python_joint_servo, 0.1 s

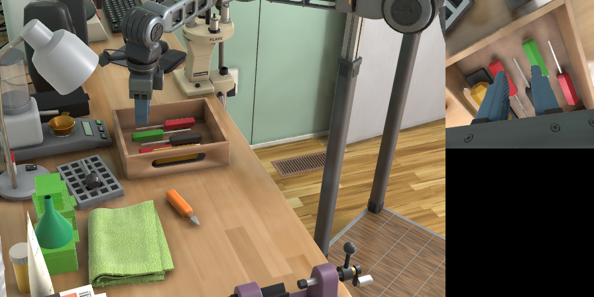R joints 77 88 -91 87 84 -90 -122, 790 -381 99, 0 -7 -100, -74 -67 5, 30. Torso joints 422. Camera 1602 559 878, -62 -53 -58, -66 75 3
arm.servo_j([1.352, 1.543, -1.587, 1.518, 1.473, -1.567, -2.134])
arm.gripper.move(0.030)
torso.move(0.422)

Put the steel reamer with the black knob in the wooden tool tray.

arm.servo_j([1.294, 1.550, -1.587, 1.505, 1.432, -1.578, -1.922])
